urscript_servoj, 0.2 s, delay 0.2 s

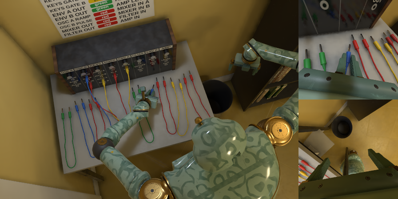R joints 107 77 -118 106 -118 86 -135, 414 -435 924, 0 -1 -100, -66 -75 1, 110. L joints 74 25 -108 84 25 -26 -107, 570 16 820, 55 -53 -64, -69 -73 2, 13. Torso joints 338. Base. Camera 20 225 2227, 34 -12 -93, -46 -89 -6
servoj([1.8737, 1.3396, -2.0604, 1.8461, -2.0578, 1.5035, -2.3509]) # right
rq_move(0) # right
servoj([1.2973, 0.4314, -1.8766, 1.4617, 0.4363, -0.4565, -1.8709]) # left
rq_move(226) # left
set_torso([0.338])
set_base([0.000, 0.000, 0.0000])

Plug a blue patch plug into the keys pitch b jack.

servoj([1.3659, 0.5936, -1.8788, 1.7304, 0.4726, -0.5740, -1.8367]) # left
rq_move(254) # left
set_base([0.000, 0.000, 0.0002])
